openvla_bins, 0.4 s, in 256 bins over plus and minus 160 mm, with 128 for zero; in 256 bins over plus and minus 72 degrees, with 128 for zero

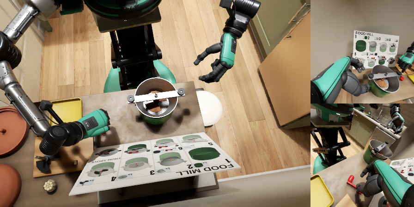R -204 60 749, -11 16 98, 85 -50 18, 12, tips 15 27 124, 15 67 125, 7 43 74, -10 40 66, -21 39 60. L 149 -110 680, -69 42 58, -26 -90 34, 44, tips 15 -17 124, 23 -76 125, 6 -76 125, -10 -40 67, -22 -39 59. Base. Camera 800, 0 -36 -93

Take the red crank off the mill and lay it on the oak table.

128 128 128 128 128 128 243 128 98 127 133 156 127 127 169 168 128 128 128 128 128 128 128 128 128 128 128 128 117 128 128 128 128 128 128 128 128 128 128 128 128 128 128 128 128 128 128
